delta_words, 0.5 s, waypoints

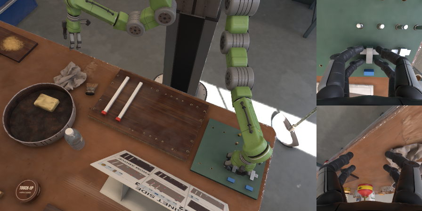R -447 969 943, -30 94 -16, 50 1 -87, 72, tips 18 -44 146, 18 44 146, -18 44 146, -18 -44 146. L 366 1028 282, 1 100 3, 91 0 -42, 26, tips 18 22 147, 18 -21 147, -18 -21 146, -18 21 147. Base. Camera 1064, 2 87 50, 100 -3 0

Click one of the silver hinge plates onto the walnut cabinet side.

R right 0 open 1t500500500i500500500m500500500r500500500 L down 2 away 1 tipaway 0 close 22t500491500i500507500m500509500r500490500 B500500500
